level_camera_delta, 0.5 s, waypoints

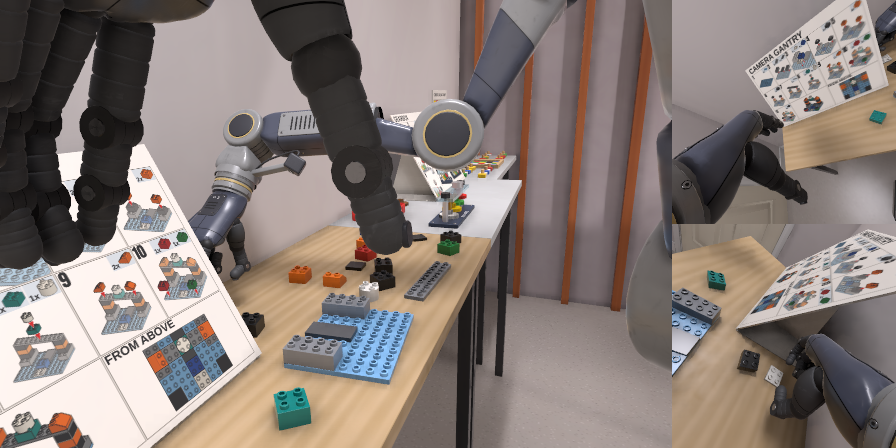R -177 244 589, 1 100 -1, -49 0 -87, 21, tips 16 22 106, 16 73 108, 6 43 73, -10 40 65, -22 39 58. L -44 37 153, 0 100 0, 98 0 -20, 96, tips 15 12 123, 21 -106 124, 4 -106 125, -13 -107 122, -28 -104 102. Base. Camera 296, -1 26 97, 100 5 0

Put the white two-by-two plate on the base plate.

R487519489500501501507t500495500i500503499m500500502r500500502l500500501 L500500500 B501500501
